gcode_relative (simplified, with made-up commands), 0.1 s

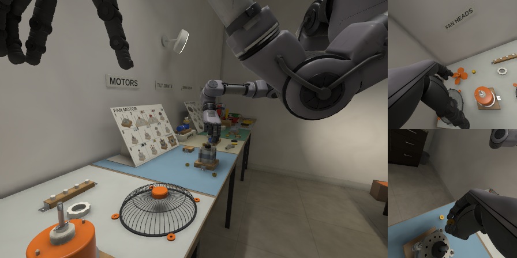R 330 -424 145, 1 1 -100, -14 99 1, 11, tips 15 33 125, 21 58 125, 5 60 125, -12 43 55, -28 40 51. L 603 157 394, 0 0 -100, -100 0 0, 96, tips 15 12 123, 26 -105 124, 5 -106 125, -16 -106 122, -40 -102 103. Base. Camera 468 399 360, -5 -98 -20, -100 4 5

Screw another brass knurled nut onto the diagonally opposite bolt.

T1 G91 G1 X3.1 Y-1.7 Z-0.2 A-0.1 B0.2 C3.7 S0.0
